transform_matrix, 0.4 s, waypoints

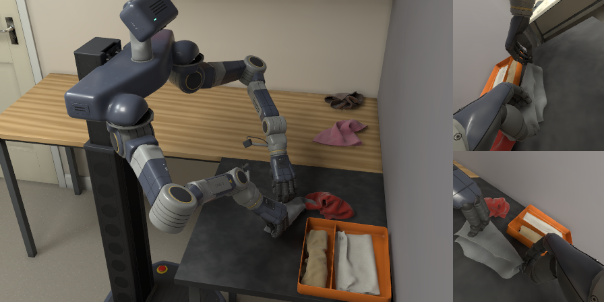R 469 -88 71, 3 16 -99, 99 14 5, 0, tips 16 40 123, 20 54 125, 4 54 124, -13 49 122, -28 50 109. L 442 85 62, 1 -3 -100, -49 87 -3, 44, tips 15 -17 125, 21 -77 125, 4 -77 125, -13 -77 122, -28 -79 109. Base. Camera 689 -1295 1129, -25 81 -54, 96 29 -1
right matrix: -0.149 0.988 0.028 0.469 0.976 0.142 0.164 -0.088 0.159 0.052 -0.986 0.071; gripper: 0.000; thumb: 0.016 0.040 0.123; index: 0.020 0.054 0.125; middle: 0.004 0.054 0.124; ring: -0.013 0.049 0.122; little: -0.028 0.050 0.109
left matrix: -0.874 -0.487 0.008 0.442 -0.487 0.873 -0.026 0.085 0.006 -0.026 -1.000 0.062; gripper: 0.044; thumb: 0.015 -0.017 0.125; index: 0.021 -0.077 0.125; middle: 0.004 -0.077 0.125; ring: -0.013 -0.077 0.122; little: -0.028 -0.079 0.109
base: 0.000 0.000 0.000

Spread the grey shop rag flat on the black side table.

right matrix: -0.148 0.989 0.026 0.468 0.974 0.141 0.177 -0.092 0.171 0.052 -0.984 0.062; thumb: 0.017 0.055 0.117; index: 0.020 0.044 0.121; middle: 0.005 0.050 0.122; little: -0.028 0.051 0.109
left matrix: -0.961 -0.277 0.007 0.450 -0.277 0.961 -0.016 0.056 -0.002 -0.017 -1.000 0.048; gripper: 0.045; thumb: 0.015 -0.018 0.124; index: 0.021 -0.076 0.125
base: -0.001 0.000 0.000
